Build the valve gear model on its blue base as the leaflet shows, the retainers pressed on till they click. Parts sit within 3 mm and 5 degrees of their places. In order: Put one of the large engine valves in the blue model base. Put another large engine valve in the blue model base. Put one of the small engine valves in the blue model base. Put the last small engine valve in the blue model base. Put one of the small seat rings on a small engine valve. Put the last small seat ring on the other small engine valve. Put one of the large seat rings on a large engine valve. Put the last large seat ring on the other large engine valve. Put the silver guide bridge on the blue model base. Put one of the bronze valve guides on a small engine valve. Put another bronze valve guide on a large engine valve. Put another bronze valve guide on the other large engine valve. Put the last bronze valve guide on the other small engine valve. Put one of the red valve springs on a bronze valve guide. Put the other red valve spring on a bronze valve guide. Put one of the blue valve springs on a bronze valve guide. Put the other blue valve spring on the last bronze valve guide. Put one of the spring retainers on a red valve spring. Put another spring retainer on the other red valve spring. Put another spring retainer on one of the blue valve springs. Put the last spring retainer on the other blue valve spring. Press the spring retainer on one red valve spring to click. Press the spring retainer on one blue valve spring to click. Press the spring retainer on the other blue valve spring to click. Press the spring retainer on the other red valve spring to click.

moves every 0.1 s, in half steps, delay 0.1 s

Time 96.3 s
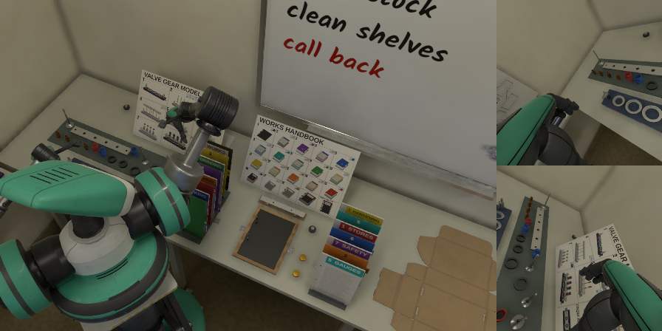C554 R437832531500600500443500582096t515488623i521606624m504606625r487607622l472604602e480725458 L334833484499600499558500418096t515512623i521394624m504394625r487393622l472396602e303809396

hold
R498498501
R489496504505500504500
R474492512510498510500
R460484519517498518500
R446476527521500523500
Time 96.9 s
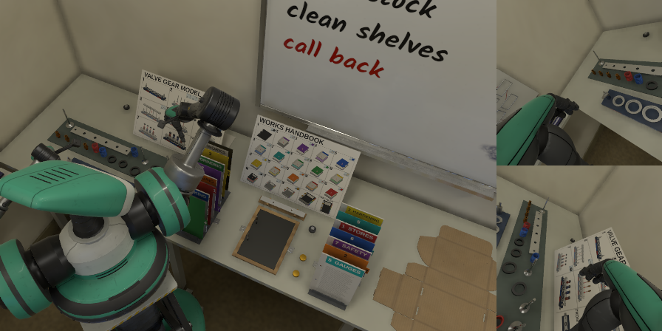C554 R434831532497600504442495581096t515488623i521606624m504606625r487607622l472604602e482727459 L334833484499600499558500418096t515512623i521394624m504394625r487393622l472396602e303809397

R438466532526504527500e543544508
R438458536530508529500e553560510
R444452540530514527500e553570510
R450448538529520523500e551580513
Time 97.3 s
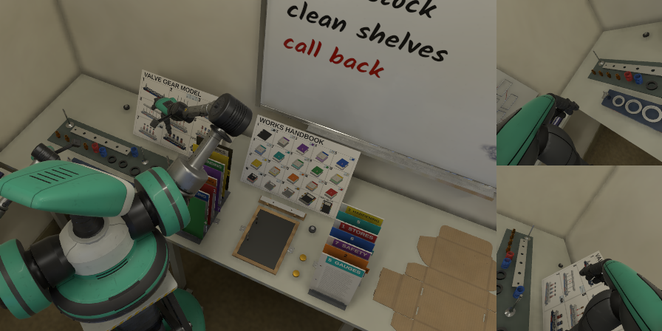C554 R421824540479595523448469580096t515488623i521606624m504606625r487607622l472604602e490736460 L334833484499600499557500418096t515512623i521394624m504394625r487393622l472396602e303809396

R460450531522526520500e547594515
R469454522514528513500e538598516
R479466511506528506500e529602516
R491472505496526497500e517606518
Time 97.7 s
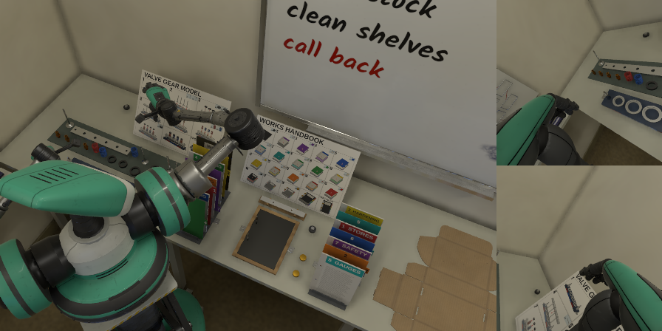C554 R412813548472586542468450581096t515488623i521606624m504606625r487607622l472604602e500754463 L334833484499600499558500418096t515512623i521394624m504394625r487393622l472396602e303809396

R497478495485522490500e506604519
R496488477477512483500e490602524
R490494457471500480500e480594522
R480492443468488479500e470584525
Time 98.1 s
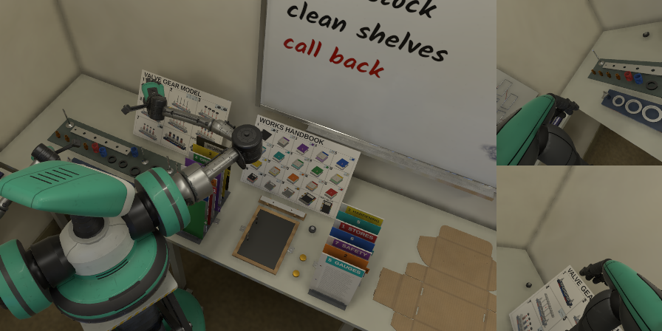C554 R411809546483591537479460589096t515488623i521606624m504606625r487607622l472604602e501776468 L334833484499600499558500418096t515512623i521394624m504394625r487393622l472396602e302809397

R477496433468478479500e463576525
R476496431472470481500e462564523
R479486436475468484500e463548520
R485490442479468486500e464538517
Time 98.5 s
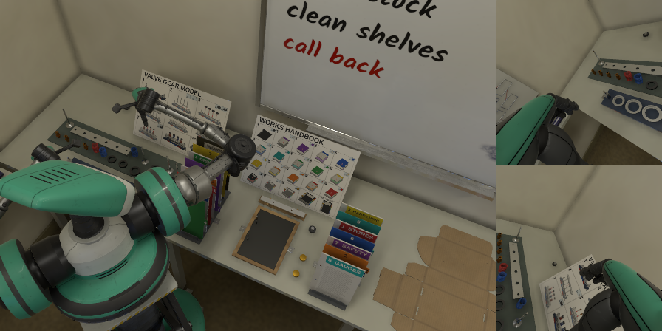C554 R406808532493599513461485591096t515488623i521606624m504606625r487607622l472604602e494792473 L334832484499600499558500418096t515512623i521394624m504394625r487393622l472396602e303809396

R489488456485474490500e473526513
R494492472492482493500e480516509
R497494486496490497500e491506505
Re496502502
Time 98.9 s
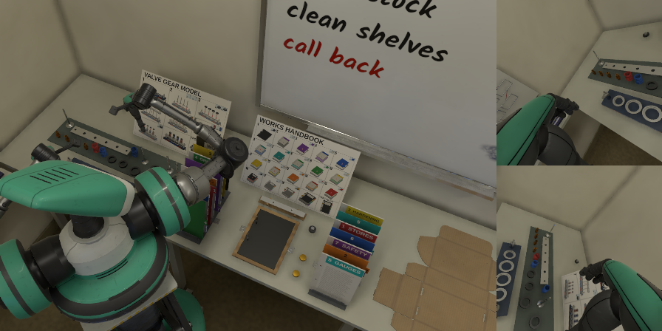C554 R404806521500600501444499583096t515488623i521606624m504606625r487607622l472604602e488798476 L334833484499600499558500418096t515512623i521394624m504394625r487393622l472396602e303809396

hold
hold
hold
B500501498
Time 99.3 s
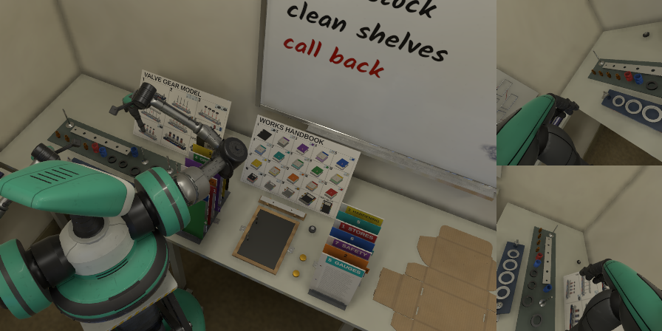C554 R404805521500600500442500582096t515488623i521606624m504606625r487607622l472604602e488799476 L334833484499600499558500418096t515512623i521394624m504394625r487393622l472396602e303809397

B502504493
B505509484
L497500499 B507515475
B509520466
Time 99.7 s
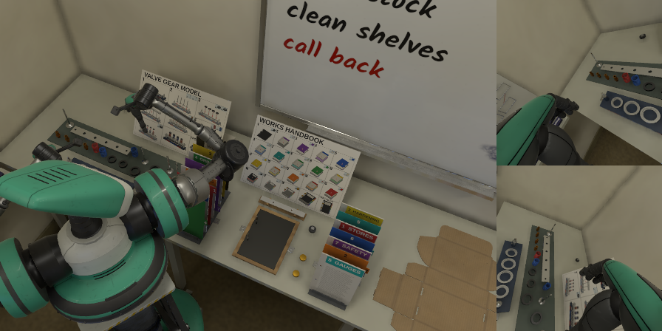C554 R406805520500600500445499584096t515488623i521606624m504606625r487607622l472604602e488799473 L335832486499600499555500416096t515512623i521394624m504394625r487393622l472396602e301809399

B512524458
B514528450
B516532442
B519535436
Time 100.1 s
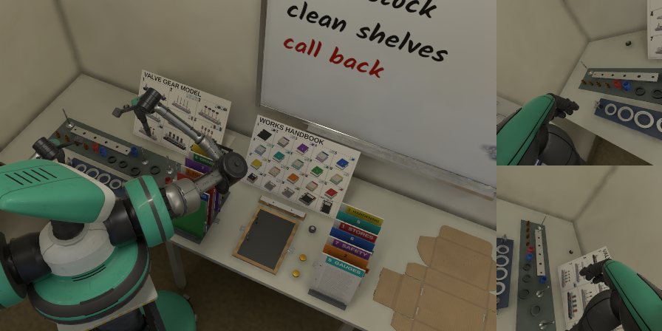C554 R412805517500600500457499590096t515488623i521606624m504606625r487607622l472604602e487799461 L337832493499600499543500410096t515512623i521394624m504394625r487393622l472396602e292809410

B521538431
B522541426
B523543422
B524544420
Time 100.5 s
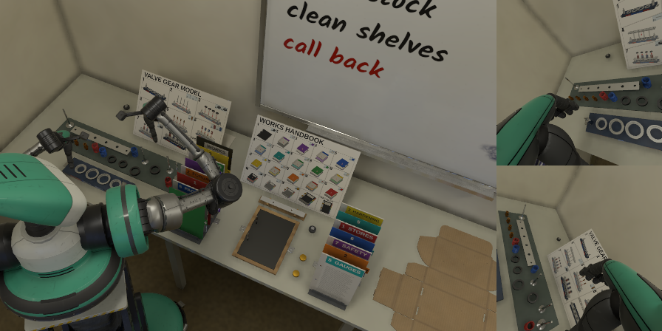C554 R421805511500600501477499597096t515488623i521606624m504606625r487607622l472604602e484799441 L343833503499600500523500403096t515512623i521394624m504394625r487393622l472396602e282809431

B524545419
B524546418
B524545418
B524544420
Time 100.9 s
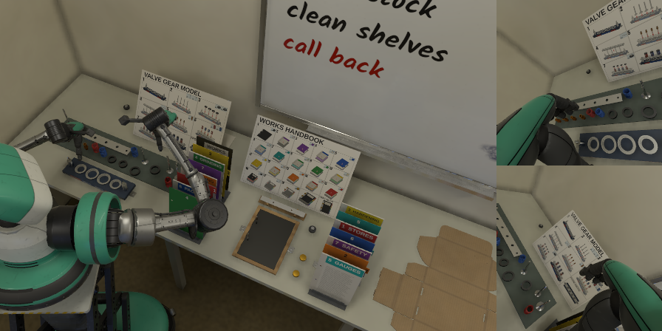C554 R430805501500600501502499600096t515488623i521606624m504606625r487607622l472604602e473799418 L353832513499600500498500400096t515512623i521394624m504394625r487393622l472396602e276809457

B523543423
B522541426
B520538431
B518535437
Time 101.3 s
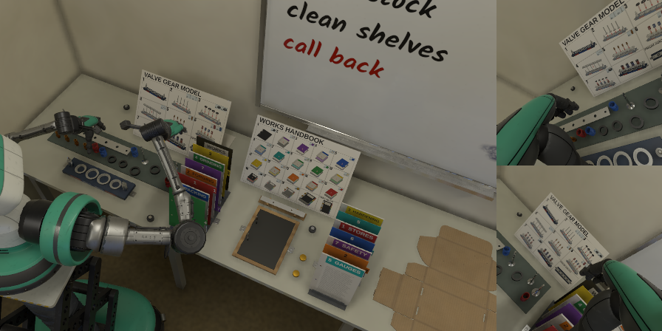C554 R436805491500600501524499597096t515488623i521606624m504606625r487607622l472604602e459799400 L363833520499600500476500403096t515512623i521394624m504394625r487393622l472396602e276809484

B516532443
B514528450
B512524458
B510519466
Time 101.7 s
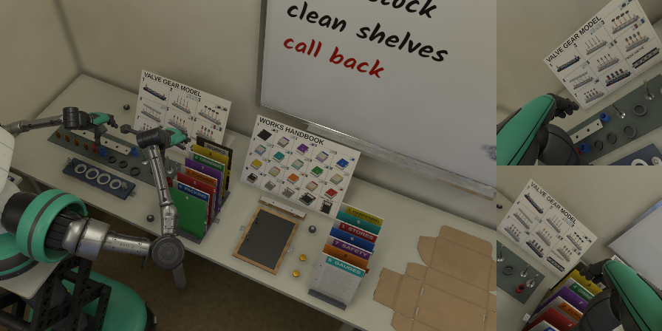C554 R439805483500600500540499592096t515488623i521606624m504606625r487607622l472604602e446799388 L371833523499600500460500408096t515512623i521394624m504394625r487393622l472396602e280809503

B507514475
B504509484
B502504493
hold
